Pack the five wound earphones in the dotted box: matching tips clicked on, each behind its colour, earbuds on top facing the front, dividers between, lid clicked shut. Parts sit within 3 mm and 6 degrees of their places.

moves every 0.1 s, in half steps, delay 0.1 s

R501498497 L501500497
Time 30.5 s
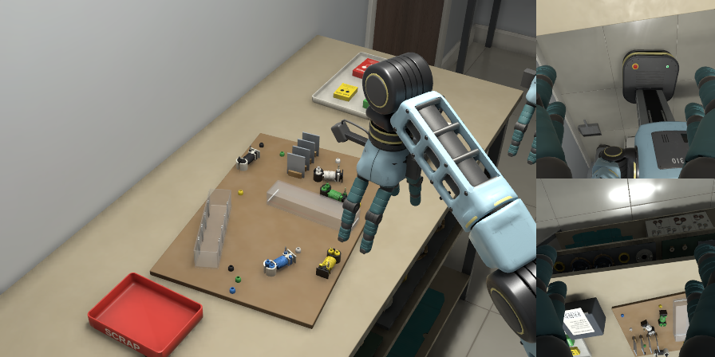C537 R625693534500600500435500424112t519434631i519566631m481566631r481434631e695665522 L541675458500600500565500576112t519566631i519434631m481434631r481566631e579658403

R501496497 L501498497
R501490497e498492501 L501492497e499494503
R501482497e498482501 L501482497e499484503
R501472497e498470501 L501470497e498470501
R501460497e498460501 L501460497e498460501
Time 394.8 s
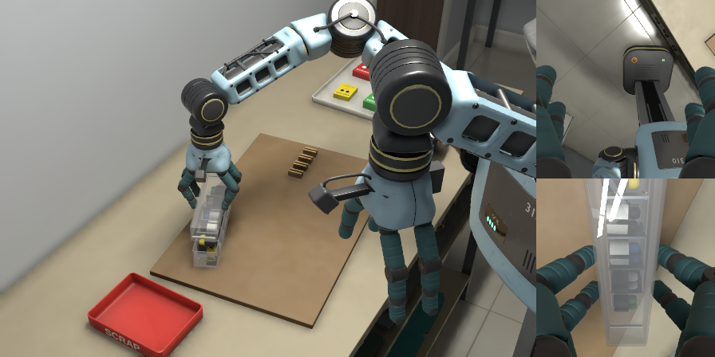C537 R473731537501600499401501511043t519471630i519530631m481530631r481471631e540654568 L531640398500600500469500595112t519566631i519434631m481434631r481566631e598623401

R496526501494500489500
R498520501496500493500
R502514499
R505506496
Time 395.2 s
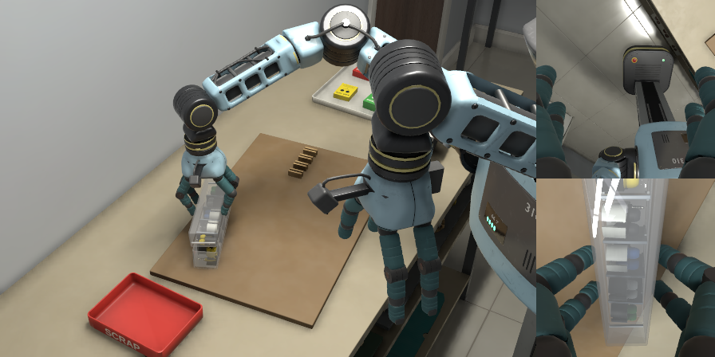C537 R472735538508600496401508511045t519470630i519531631m481531631r481470631e537658566 L531640398500600500469500595112t519566631i519434631m481434631r481566631e598623401

R508502493
R509500495502500506500
R509500495503500509500
R509502497502500512500
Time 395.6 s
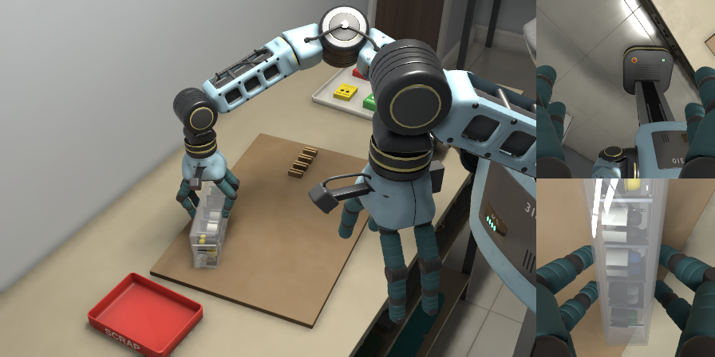C537 R472736537508600496401508511045t519470630i519531631m481531631r481470631e537658566 L531640398500600500469500595112t519566631i519434631m481434631r481566631e598623401

R509500497503500514500
R509502497
R505502496504500505500
hold
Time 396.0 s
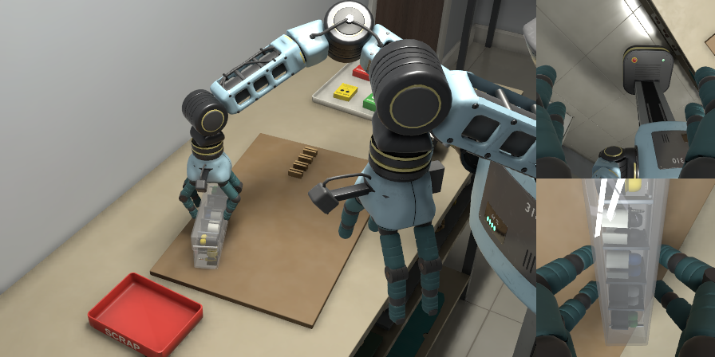C537 R473737537501600497401501511045t519470630i519531631m481531631r481470631e539656568 L531640398500600500469500595112t519566631i519434631m481434631r481566631e598623401

R503502497504500501500
hold
hold
R504500499
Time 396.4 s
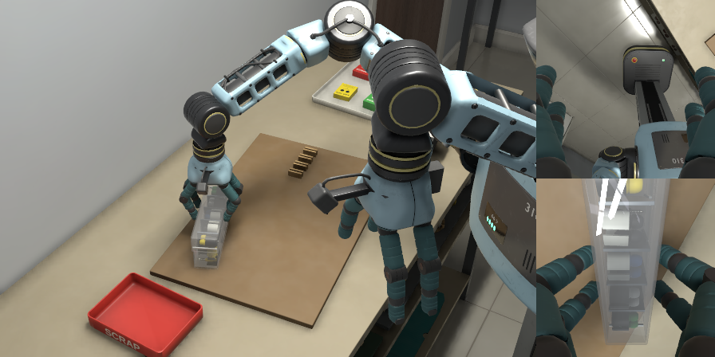C537 R473737536500600499401500511045t519470630i519531631m481531631r481470631e539656568 L531640398500600500469500595112t519566631i519434631m481434631r481566631e598623401

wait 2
R504504499
R504508499
R504514499
R504518499
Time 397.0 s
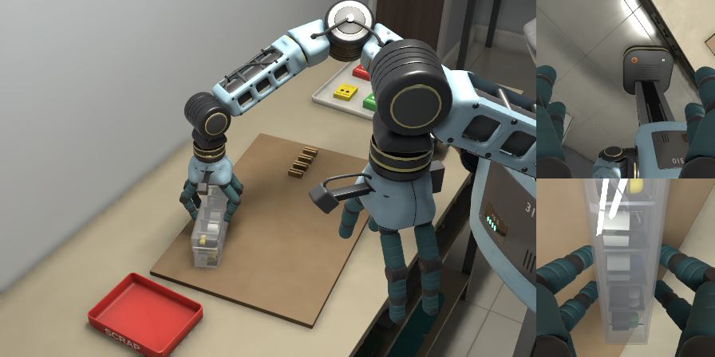C537 R473737536500600499401500511045t519470630i519531631m481531631r481470631e539656568 L531640398500600500469500595112t519566631i519434631m481434631r481566631e598623401

R502518499
R502522499
hold
hold
